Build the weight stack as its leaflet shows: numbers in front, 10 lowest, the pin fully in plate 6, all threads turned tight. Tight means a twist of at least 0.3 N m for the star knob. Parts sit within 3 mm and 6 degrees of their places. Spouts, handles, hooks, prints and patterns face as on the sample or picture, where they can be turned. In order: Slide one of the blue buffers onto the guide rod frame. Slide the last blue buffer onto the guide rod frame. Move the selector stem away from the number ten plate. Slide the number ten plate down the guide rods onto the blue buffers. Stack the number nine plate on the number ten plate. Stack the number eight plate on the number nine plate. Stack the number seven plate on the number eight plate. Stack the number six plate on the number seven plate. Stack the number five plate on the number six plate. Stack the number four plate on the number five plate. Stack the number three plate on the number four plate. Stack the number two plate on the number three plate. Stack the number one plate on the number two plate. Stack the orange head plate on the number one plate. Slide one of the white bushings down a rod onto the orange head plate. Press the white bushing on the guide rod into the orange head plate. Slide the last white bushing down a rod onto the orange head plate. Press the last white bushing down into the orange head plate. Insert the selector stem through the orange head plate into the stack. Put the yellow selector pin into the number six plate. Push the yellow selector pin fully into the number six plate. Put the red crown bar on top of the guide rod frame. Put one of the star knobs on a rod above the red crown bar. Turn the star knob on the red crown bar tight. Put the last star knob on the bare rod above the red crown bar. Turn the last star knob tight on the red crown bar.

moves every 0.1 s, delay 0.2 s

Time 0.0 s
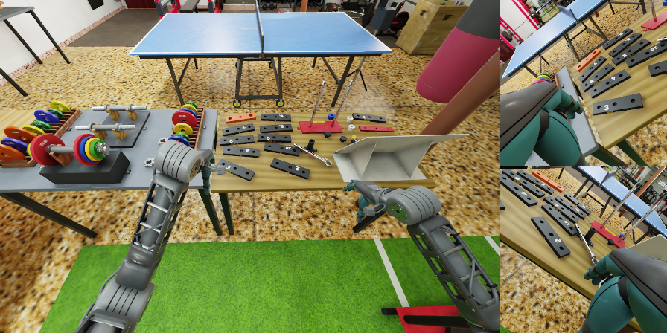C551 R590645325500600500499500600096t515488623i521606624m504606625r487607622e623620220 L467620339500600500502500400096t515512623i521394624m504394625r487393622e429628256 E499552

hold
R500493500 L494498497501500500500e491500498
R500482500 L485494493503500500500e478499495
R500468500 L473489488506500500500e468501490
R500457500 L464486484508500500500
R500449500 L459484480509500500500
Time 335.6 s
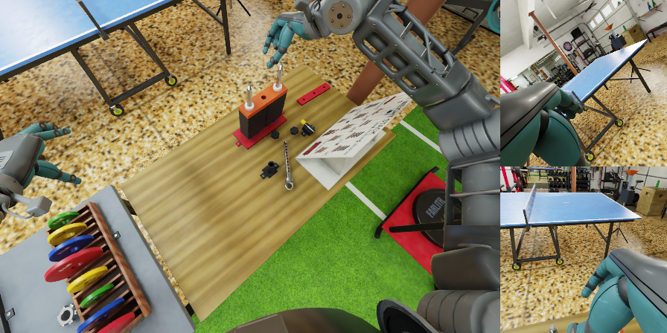C568 R513587369452587491483501599025t515519624i515574626m507543574r490540566e609573294 L396594298491592538523539411096t515512623i521394624m504394625r487393622e370583177 E485568

hold
R500501501
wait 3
B500500502
B498499507
B495498515
R500501499 B492497524
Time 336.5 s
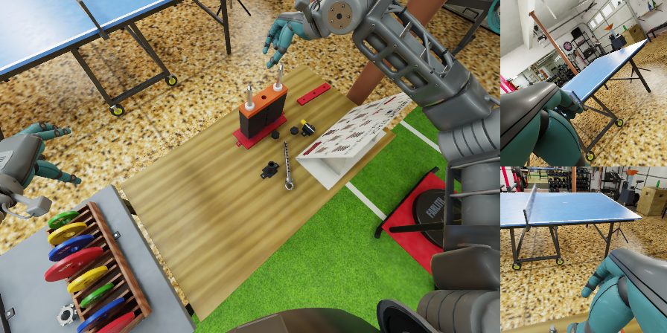C568 R513587369452587491483501599025t515519624i515574626m507543574r490540566e609573294 L396594298491592538523539411096t515512623i521394624m504394625r487393622e370583177 E485568

B490495532
B487494540
B483494548
B480493555
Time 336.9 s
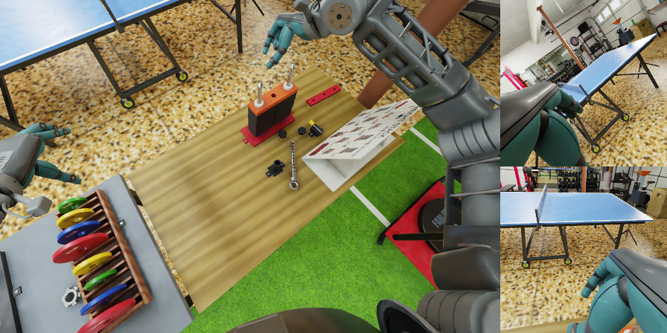C568 R513587369452587490483501599025t515519624i515574626m507543574r490540566e609573293 L396594298491592538523539411096t515512623i521394624m504394625r487393622e369583179 E485568

B478492561
B475493567
B472494572
B469495577
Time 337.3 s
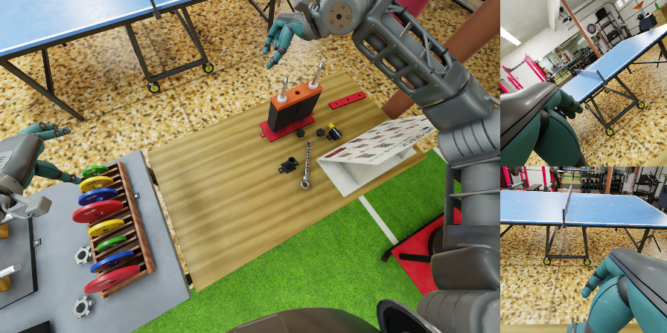C568 R513587369452587490483501599025t515519624i515574626m507543574r490540566e610573293 L396594298491592538523539411096t515512623i521394624m504394625r487393622e369583181 E485568

B466496581
B464498584
B463500587
B462502588
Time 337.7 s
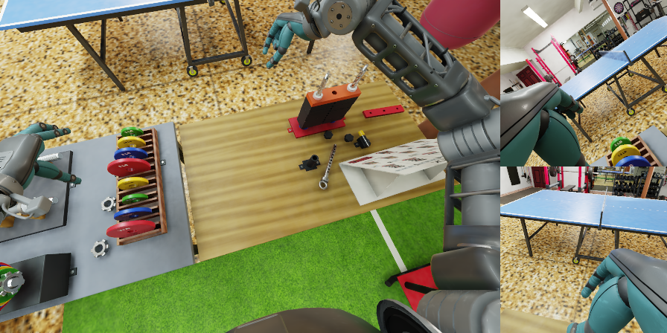C568 R513587369452587490483502599025t515519624i515574626m507543574r490540566e611573293 L396594298491592538523539411096t515512623i521394624m504394625r487393622e369583182 E485568

B462504589
B463507588
B464509588
B465511586
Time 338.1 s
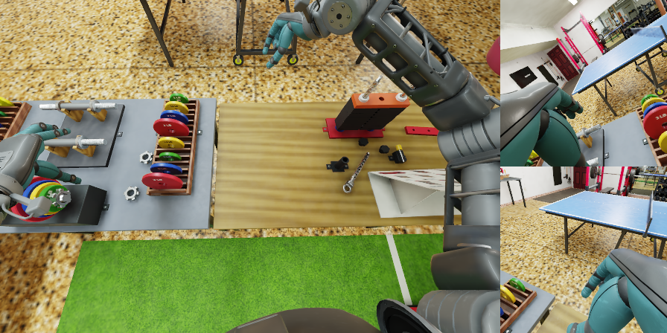C568 R513587369452587490483502599025t515519624i515574626m507543574r490540566e608573294 L396594298491592538523539411096t515512623i521394624m504394625r487393622e370583176 E485568

B467513584
B470514580
B473514576
B476514571
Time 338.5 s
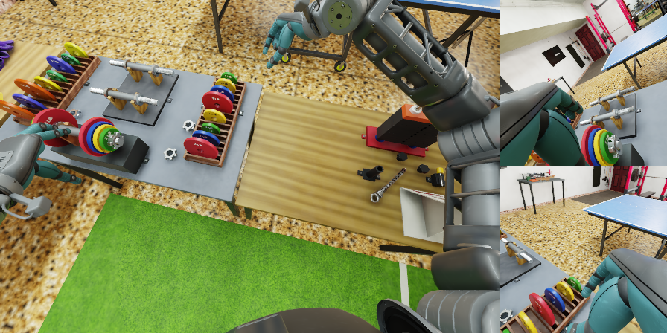C568 R513587369452587490483502599025t515519624i515574626m507543574r490540566e612573293 L396594297491592538523539411096t515512623i521394624m504394625r487393622e370583182 E485568

B479514566
B482514559
B485513553
B487511546
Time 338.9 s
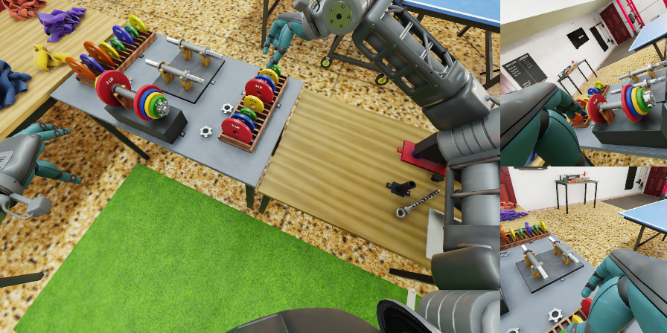C568 R513587369452587490483502599025t515519624i515574626m507543574r490540566e611573293 L396594297491592538523539411096t515512623i521394624m504394625r487393622e370583181 E485568

B490509538
B493508530
B495506522
B497504514
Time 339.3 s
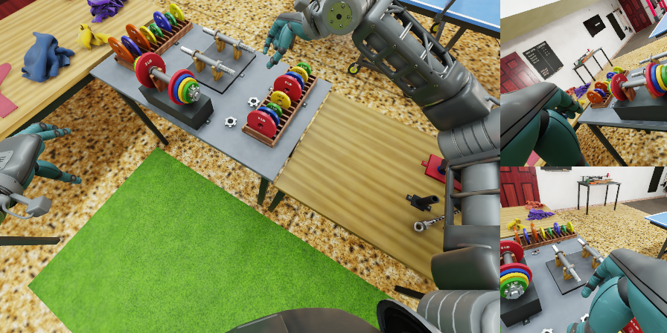C568 R513588369452587490483502599025t515519624i515574626m507543574r490540566e610573294 L396594297491592538523539411096t515512623i521394624m504394625r487393622e370583179 E485568

hold
hold
hold
hold
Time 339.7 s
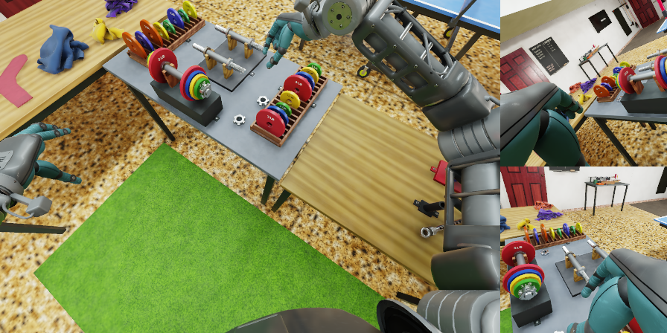C568 R513587369452587491483501599025t515519624i515574626m507543574r490540566e608573294 L396594298491592538523539411096t515512623i521394624m504394625r487393622e370583177 E485568

hold
hold
hold
hold
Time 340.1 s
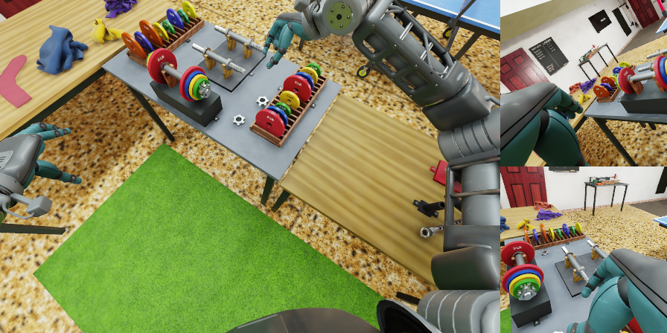C568 R513587369452587491483501599025t515519624i515574626m507543574r490540566e609573294 L396594298491592538523539411096t515512623i521394624m504394625r487393622e370583177 E485568

E492495
E470483
E438466
E404448
E374432
E353420
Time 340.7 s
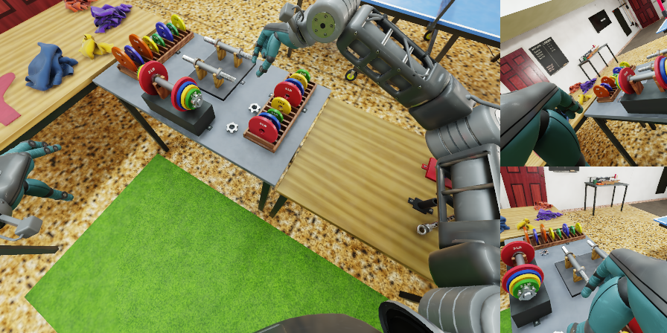C566 R505588369452587488478501597025t515519624i515574626m507543574r490540566e605573299 L393595291488592537528539412096t515512623i521394624m504394625r487393622e373583169 E482566

E344415
E347417
E362425
E388439
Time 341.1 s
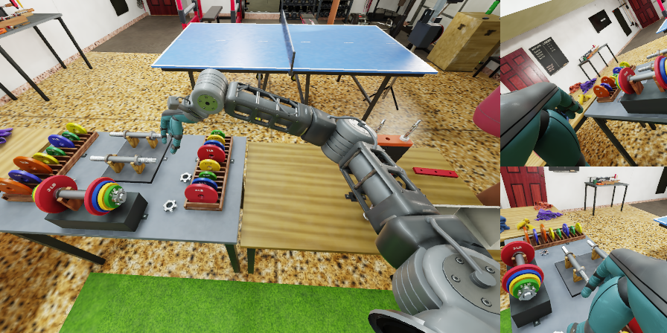C548 R431593344467587463428501569025t515519624i515574626m507543574r490540566e553579342 L381600217470592524572539442096t515512623i521394624m504394625r487393622e432588104 E448548

E423458
hold
hold
hold
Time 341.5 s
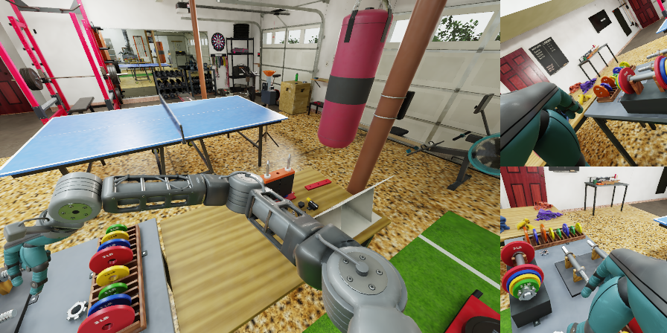C532 R385599293489587452403501525025t515519624i515574626m507543574r490540566e492584350 L403606157462592507591539485096t515512623i521394624m504394625r487393622e503594084 E419532

hold
hold
hold
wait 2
R499500502501500501500
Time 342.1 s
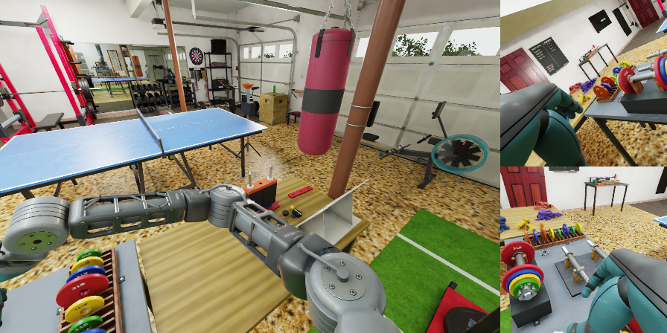C530 R381600285492587451402501518025t515519624i515574626m507543574r490540566e484585349 L407606151461592504592539491096t515512623i521394624m504394625r487393622e512595084 E415530

R498501504503499503500
R497502507506499505500
R497502509508498507500
R496502512510498509500
R495502515513497511500
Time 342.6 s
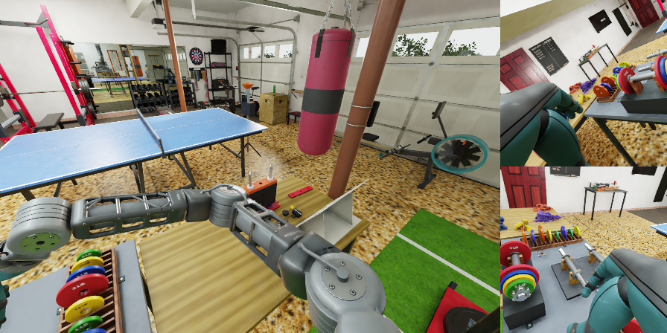C530 R380600287488589456402496517025t515519624i515574626m507543574r490540566e485585349 L407606151461592504592539491096t515512623i521394624m504394625r487393622e512595084 E415530

R494502517516496513500
R494501518519495514500e510495508
R495500519521494516500
R496498520524492517500
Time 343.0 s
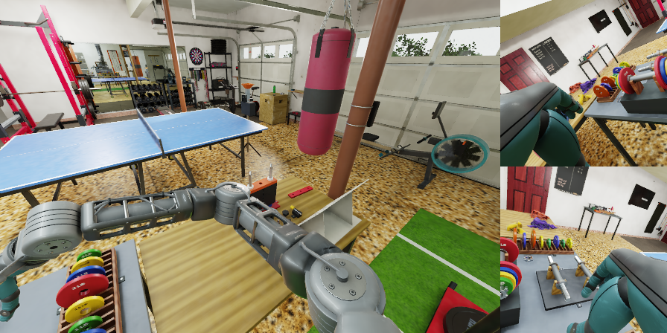C530 R377601294475593473403477509025t515519624i515574626m507543574r490540566e487585352 L407606151461592504592539491096t515512623i521394624m504394625r487393622e512595084 E415530

R497497520526491518500
R498496518528490518500e514496509
R501495516531489519500e516495510
R504494514533488519500e519496511
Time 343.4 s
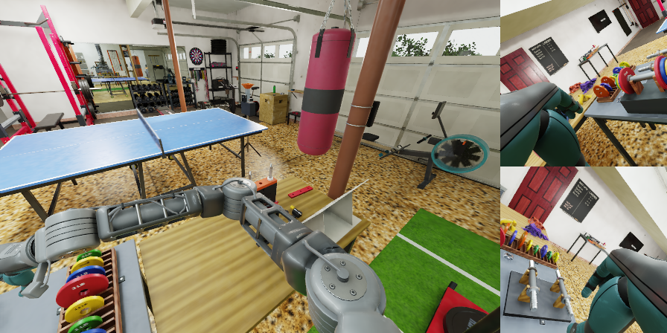C530 R375600302458590498410457490025t515519624i515574626m507543574r490540566e492584355 L407606151461592504592539491096t515512623i521394624m504394625r487393622e512595084 E415530

R507494511534486519500e522497512
R510492509533485520500e524495512
R513491508529483520500e527497512
R518493506526481519500e531499512
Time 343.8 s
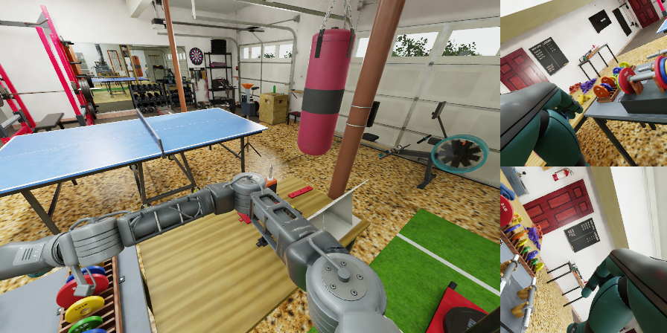C530 R376597309430566528431449449025t515519624i515574626m507543574r490540566e500583359 L407607151461592504592539491096t515512623i521394624m504394625r487393622e512595084 E415530

R524500504525479516500e534497512
R530509500526477513500e536495511
R537518499527476509500e537496509
R544529498528475505500e538494507
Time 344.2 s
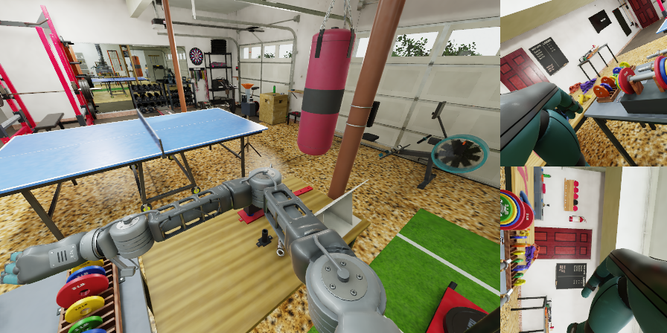C530 R383594311410535525462461416025t515519624i515574626m507543574r490540566e512581364 L407606151461592504592539491096t515512623i521394624m504394625r487393622e512595084 E415530

R550540500529474501500e539494506
R555549504531474496500
R560557510531475492500
R565561517531476489500
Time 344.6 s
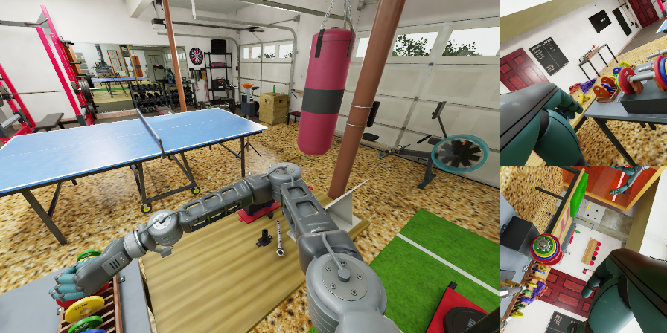C530 R399603310403524506492493401025t515519624i515574626m507543574r490540566e528579367 L407606151461592504592539491096t515512623i521394624m504394625r487393622e512595084 E415530

R570564524531478485500
R574563531531480482500
R577559539531482479500e535493495
R579553545530484477500e534495493
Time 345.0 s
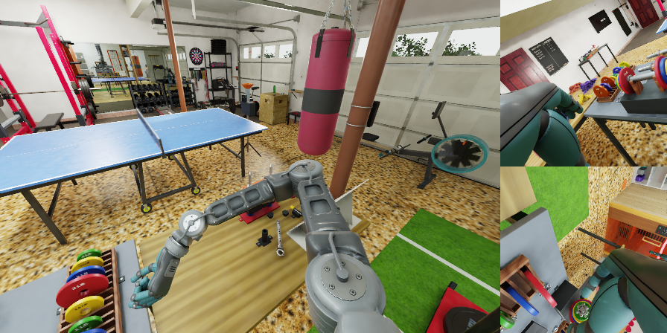C530 R429631316411543486532538413025t515519624i515574626m507543574r490540566e544577367 L407606151461592504592539491096t515512623i521394624m504394625r487393622e512595084 E415530

R579545549529486476500e533496492
R579537552528489475500e532494491
R578527553528491475500e529493490
R576518552526493475500e527494489
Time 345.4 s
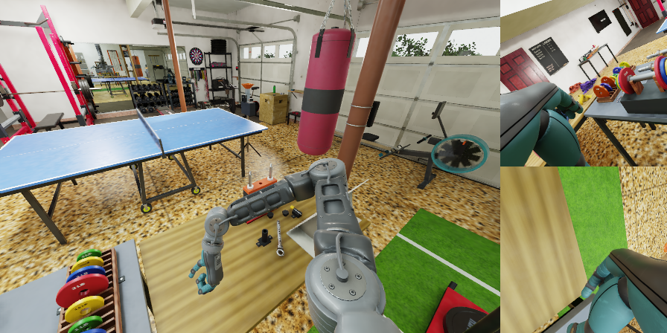C530 R463653334432573492563553443025t515519624i515574626m507543574r490540566e559574364 L407606151461592504592539491096t515512623i521394624m504394625r487393622e512595084 E415530

R572510549525495476500e524494489
R568503546523497476500e522496489
R562495542522498478500e521494489
R557491539520497479500e519497489
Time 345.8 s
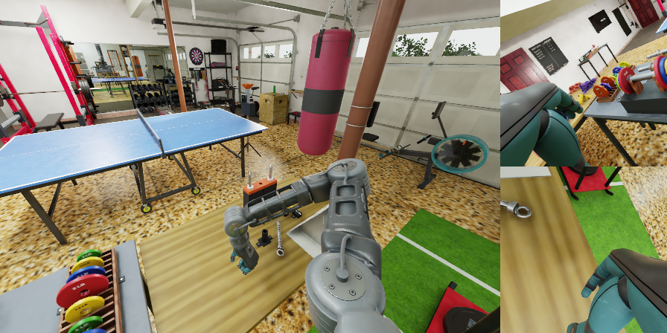C530 R495661356459590516584543468025t515519624i515574626m507543574r490540566e571572359 L407607151461592504592539491096t515512623i521394624m504394625r487393622e512596084 E415530

R550487536518496481500e516495490
R544486534515496482500e511494492
R538485531512496483500e510494493
R532485527510496485500e508495494
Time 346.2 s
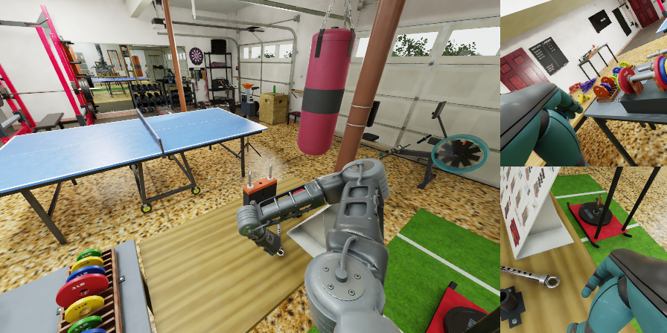C530 R518656372484591538595525482025t515519624i515574626m507543574r490540566e579569355 L408606151461592504592539491096t515512623i521394624m504394625r487393622e512595084 E415530

R526486521508496487500e507494495
R521488516506497489500e503494497
R516491512505498492500e503497497
R510494508503499495500
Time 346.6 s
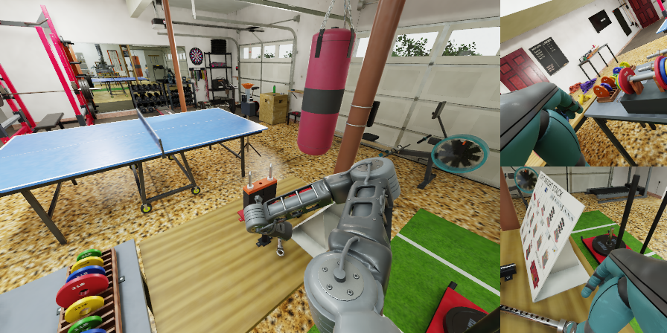C530 R532650383499587549599507490025t515519624i515574626m507543574r490540566e583567352 L407606151461592504592539491096t515512623i521394624m504394625r487393622e512595084 E415530

R505497503502500497500
R501499501
hold
hold
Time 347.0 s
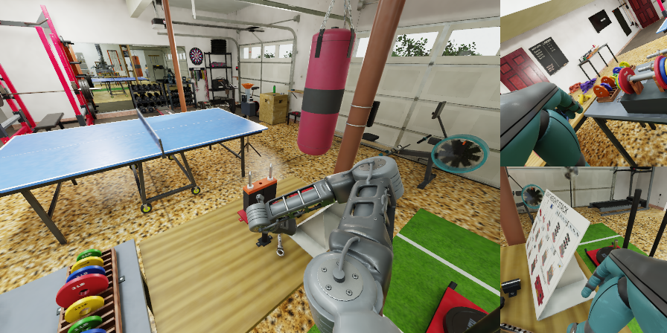C530 R536648385505585553600500491025t515519624i515574626m507543574r490540566e584565351 L407606151461592504592539491096t515512623i521394624m504394625r487393622e512595084 E415530

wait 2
R500511500t499493500i500507500e492498505
R501524500e485495510
R501539500t500494500
R500547500499500500500
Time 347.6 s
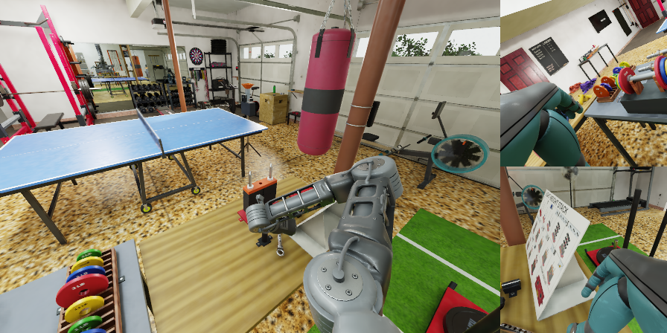C530 R536649385505585553600500491027t515518625i515576626m507543574r490540566e583565352 L407606151461592504592539491096t515512623i521394624m504394625r487393622e512595084 E415530

R500551499
R501549499e471517516
R501539500
R500527500
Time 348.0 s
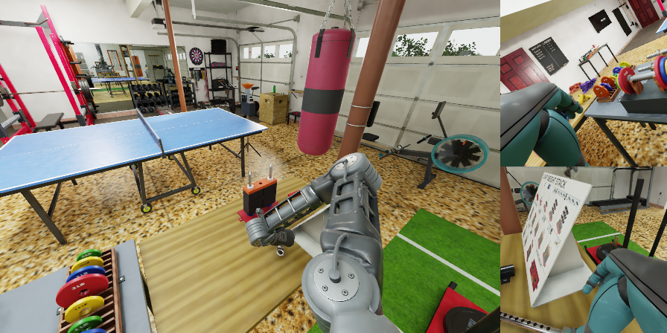C530 R536664386505585552600500491035t515512625i515581626m507544574r490540566e572568359 L407606151461592504592539491096t515512623i521394624m504394625r487393622e512595084 E415530

R500514500
hold
hold
hold
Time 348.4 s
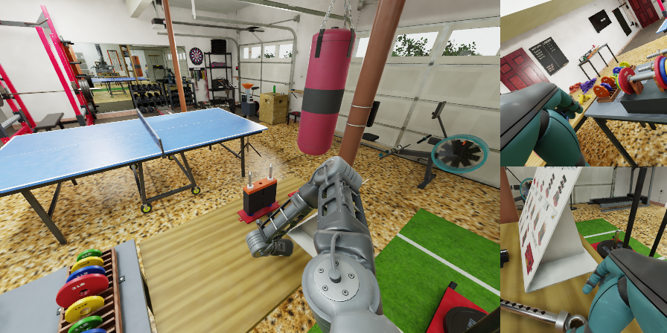C530 R536679385505585552600500491035t515512625i515581626m507544574r490540566e564572363 L407606151461592504592539491096t515512623i521394624m504394625r487393622e512595084 E415530

R500500500
R500502501t500502500
R501511506t500508499i500494499m500500499r500500499
R501520511501499500500t500504500i500496500m499500500r499500500
R501524514t500506500i501494500r500500499
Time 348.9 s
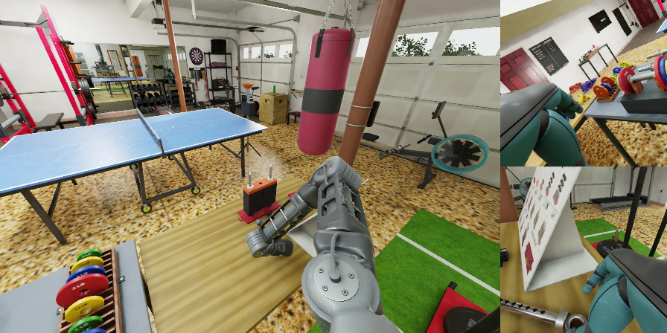C530 R536680386505585552600500491035t515513625i515581626m507544574r490540566e564572363 L407606151461592504592539491096t515512623i521394624m504394625r487393622e512595084 E415530

R501523514501500500500t500499500i500499500m500500501r500500501
R501520512t500499500
R501516510i500501500
R500510506i500501500
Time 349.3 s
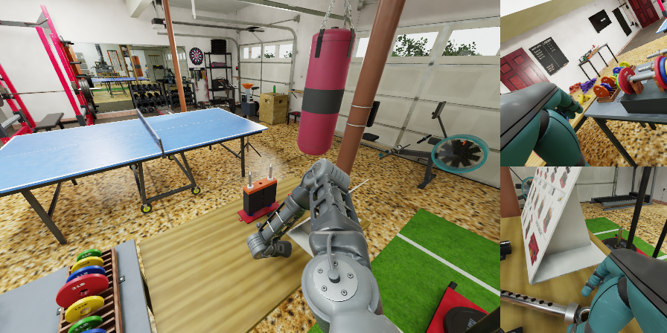C530 R537688391505584553600500491026t515519624i515576625m506543574r490540566e556575365 L407606151461592504592539491096t515512623i521394624m504394625r487393622e512595084 E415530

R500505503
hold
hold
Rt500505500i500495500
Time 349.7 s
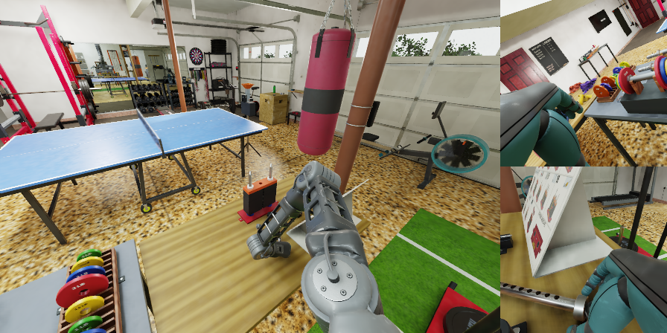C530 R537693393505584553600500491028t515517624i515577625m506544575r490540567e552577366 L407606151461592504592539491096t515512623i521394624m504394625r487393622e512595084 E415530

hold
Rt500505500i500495500
Rt500504500i500495500
Rt500504500i500495500
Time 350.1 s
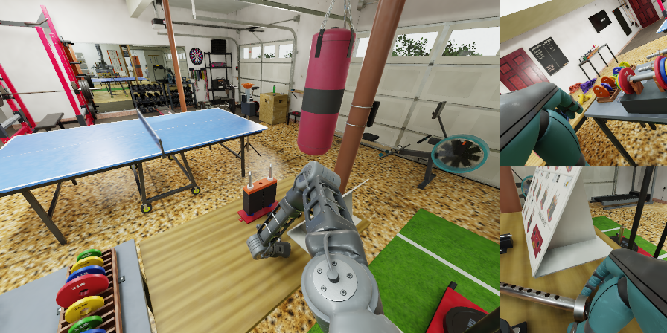C530 R537693394505584553600500491022t515521624i515573625m506544575r490540567e552577366 L407606151461592504592539491096t515512623i521394624m504394625r487393622e512595084 E415530

Rt500504500i499500500
R500500500t500504500i500501500
Rt500504500
Rt500504500
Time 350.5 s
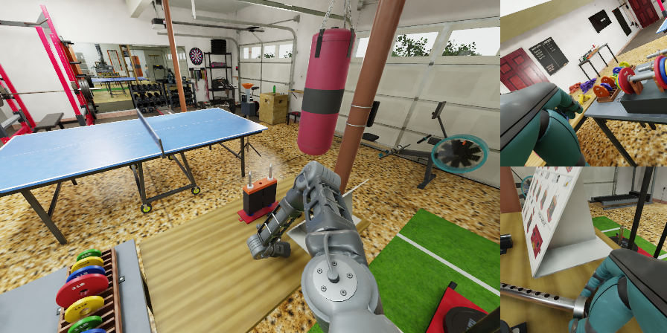C530 R537693394505584553600500491017t515525624i515571626m506544575r490540567e552577366 L407606151461592504592539491096t515512623i521394624m504394625r487393622e512595084 E415530

Rt500501500i500498500
Rt500507498i501490498m500500498r500500498
Rt501514496i502483496m500500497r500500497
Rt502519494i503480494m500500497
Rm500500497r500500497
Rt501520494i502481495m500500497r500500497
Rm500500497
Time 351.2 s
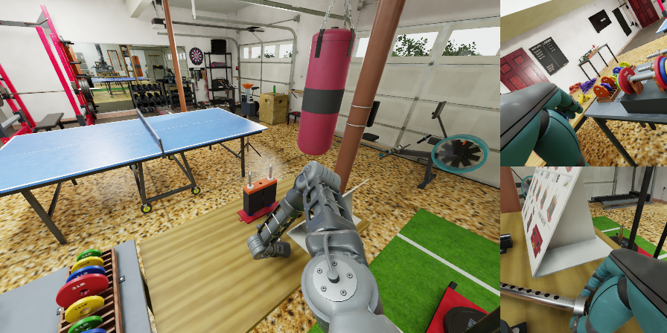C530 R537693393505584553600500491013t515529624i516569625m506544572r490540564e552577366 L407606151461592504592539491096t515512623i521394624m504394625r487393622e512595084 E415530

Rm500500497r500500497
hold
Rt503519494i503480494m500500497r500501497
R501499500
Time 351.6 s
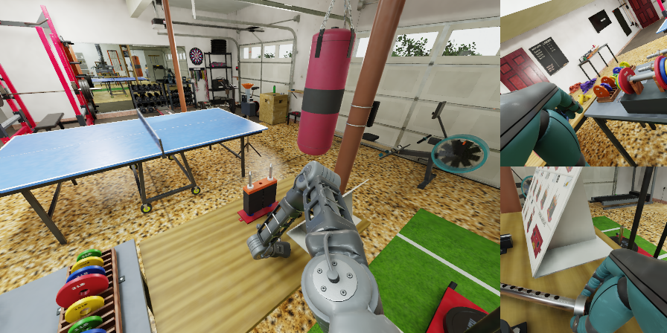C530 R537693394505584553600500491013t515529624i515569625m507544568r490540560e552577366 L407606151461592504592539491096t515512623i521394624m504394625r487393622e512595084 E415530

Rm500500497r500501498
hold
Rt502519494m500501498r500501498
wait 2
R500492502496500500500
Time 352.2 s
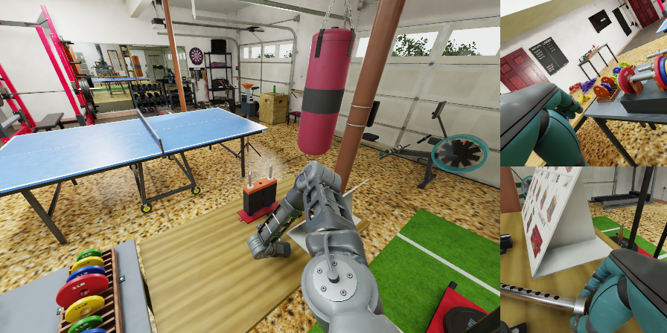C530 R537693394505584553600500491013t515529624i515569625m507544564r490542557e552577366 L407606151461592504592539491096t515512623i521394624m504394625r487393622e512595084 E415530

R500485505492500500500
R501477508487500501500
R501472509483500501500
R501468510481500502500
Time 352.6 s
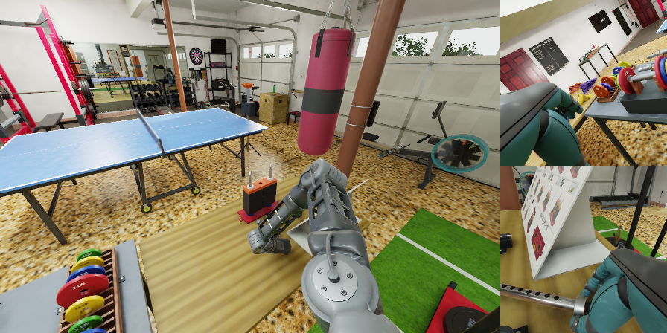C530 R537690394505588547600499491013t515529624i515569625m507545563r490542556e556575365 L407606151461592504592539491096t515512623i521394624m504394625r487393622e512595084 E415530

R501468512481499502500
R501469514481499502500
R501470517481500502500
R501471518481500502500
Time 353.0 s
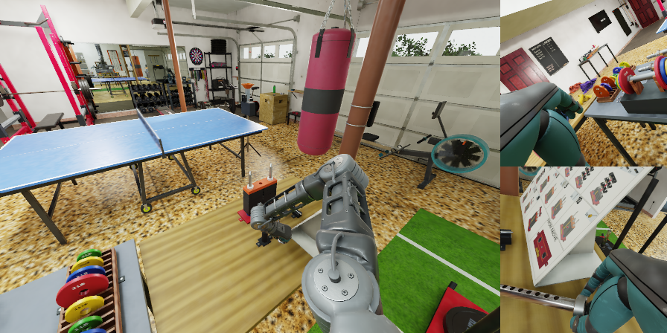C530 R538679397502597526600500491013t515529624i515569625m507545563r490542556e567569361 L407606151461592504592539491096t515512623i521394624m504394625r487393622e512595084 E415530

R501473519480500501500
R502474520480500501500
R501475520481499501500
R502476520481499501500e486509507
